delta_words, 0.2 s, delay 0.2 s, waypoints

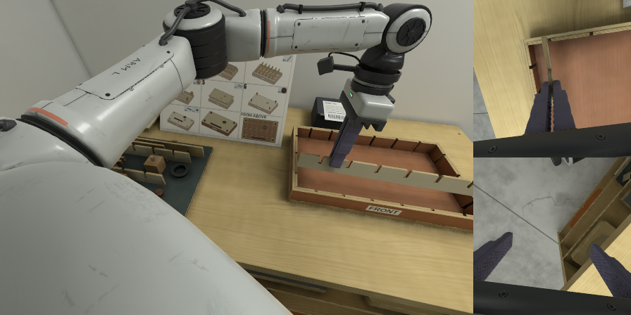R 451 301 -125, 0 100 0, -28 0 96, 128. L 226 346 325, -6 99 -12, 20 13 97, 5. Base. Head 41 46. Camera 462, 0 72 69, 100 0 0

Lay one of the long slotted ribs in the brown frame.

R right 0 L right 1 down 10 near 1 tipaway 0 close 5
